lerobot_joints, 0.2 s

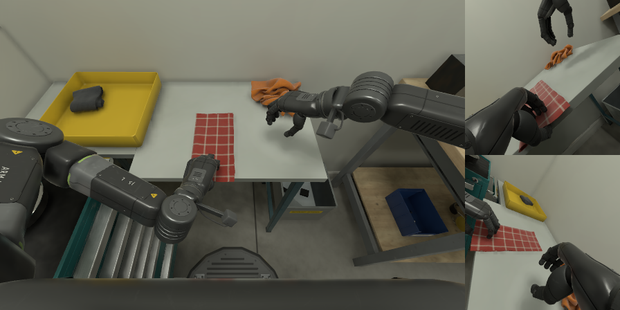R joints 83 60 -90 119 72 -38 15, 447 -132 112, 13 16 -98, 63 75 21, 41, tips 16 19 125, 21 75 125, 4 75 125, -12 75 122, -27 77 110. L joints 73 32 -121 136 -10 -93 108, 350 57 6, 40 -9 -91, -89 20 -41, 29, tips 15 -26 125, 21 -69 126, 4 -71 125, -13 -67 122, -28 -68 109. Torso joints 328. Base. Head 0 55. Camera 72 -1 527, 56 0 -83, 0 -100 0
{"right_j1.pos": 83.4, "right_j2.pos": 60.5, "right_j3.pos": -89.9, "right_j4.pos": 119.2, "right_j5.pos": 72.3, "right_j6.pos": -37.9, "right_j7.pos": 15.0, "right_grip.pos": 43, "right_thumb_x.pos": 15.8, "right_thumb_y.pos": 18.6, "right_thumb_z.pos": 124.7, "right_index_x.pos": 21.0, "right_index_y.pos": 74.5, "right_index_z.pos": 125.1, "right_middle_x.pos": 3.9, "right_middle_y.pos": 74.5, "right_middle_z.pos": 125.0, "right_ring_x.pos": -12.4, "right_ring_y.pos": 74.5, "right_ring_z.pos": 122.1, "right_little_x.pos": -27.4, "right_little_y.pos": 76.6, "right_little_z.pos": 109.6, "left_j1.pos": 72.6, "left_j2.pos": 32.0, "left_j3.pos": -120.6, "left_j4.pos": 135.9, "left_j5.pos": -10.5, "left_j6.pos": -92.7, "left_j7.pos": 107.8, "left_grip.pos": 30, "left_thumb_x.pos": 15.4, "left_thumb_y.pos": -25.9, "left_thumb_z.pos": 124.6, "left_index_x.pos": 21.1, "left_index_y.pos": -69.2, "left_index_z.pos": 126.2, "left_middle_x.pos": 4.0, "left_middle_y.pos": -70.6, "left_middle_z.pos": 125.3, "left_ring_x.pos": -12.6, "left_ring_y.pos": -67.0, "left_ring_z.pos": 121.8, "left_little_x.pos": -27.8, "left_little_y.pos": -67.9, "left_little_z.pos": 109.1, "t1.pos": 327.6, "forward.pos": 0.0, "left.pos": 0.0, "turn_left.pos": 0.0, "pan.pos": 0.1, "tilt.pos": 55.0}

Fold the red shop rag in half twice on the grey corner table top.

{"right_j1.pos": 83.4, "right_j2.pos": 60.5, "right_j3.pos": -89.9, "right_j4.pos": 119.2, "right_j5.pos": 72.3, "right_j6.pos": -37.9, "right_j7.pos": 15.0, "right_grip.pos": 43, "right_thumb_x.pos": 15.9, "right_thumb_y.pos": 18.5, "right_thumb_z.pos": 124.7, "right_index_x.pos": 21.0, "right_index_y.pos": 74.6, "right_index_z.pos": 125.0, "right_middle_x.pos": 4.0, "right_middle_y.pos": 74.6, "right_middle_z.pos": 125.0, "right_ring_x.pos": -12.4, "right_ring_y.pos": 74.1, "right_ring_z.pos": 122.0, "right_little_x.pos": -27.3, "right_little_y.pos": 76.3, "right_little_z.pos": 109.5, "left_j1.pos": 72.7, "left_j2.pos": 32.1, "left_j3.pos": -120.4, "left_j4.pos": 136.8, "left_j5.pos": -10.0, "left_j6.pos": -93.4, "left_j7.pos": 107.5, "left_grip.pos": 20, "left_thumb_x.pos": 15.4, "left_thumb_y.pos": -30.4, "left_thumb_z.pos": 124.6, "left_index_x.pos": 21.1, "left_index_y.pos": -61.0, "left_index_z.pos": 125.1, "left_middle_x.pos": 3.9, "left_middle_y.pos": -65.5, "left_middle_z.pos": 125.3, "left_ring_x.pos": -12.6, "left_ring_y.pos": -61.5, "left_ring_z.pos": 121.8, "left_little_x.pos": -27.8, "left_little_y.pos": -63.0, "left_little_z.pos": 109.1, "t1.pos": 327.5, "forward.pos": -0.1, "left.pos": 0.0, "turn_left.pos": 0.0, "pan.pos": 0.1, "tilt.pos": 55.0}
